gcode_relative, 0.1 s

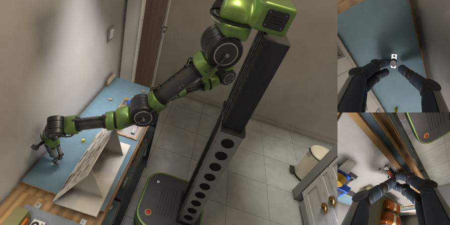R 353 -85 49, 27 26 -93, -85 51 -11, 0, tips 0 -4 141, 12 11 145, -12 3 144. L 634 399 60, -8 4 -100, 90 -42 -9, 17, tips 0 17 145, 12 -16 147, -12 -16 147. Base. Camera 132 1035 1021, 6 -78 -62, -95 -24 21

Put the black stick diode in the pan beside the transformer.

T1 G91 G1 X0.0 Y0.0 Z0.0 A0.0 B0.0 C0.0 S12.6
T1 M100 (thumb) 0.0 -1.5 1.7
T1 M100 (index) 0.0 2.2 1.0
T1 M100 (middle) 0.0 1.4 0.8
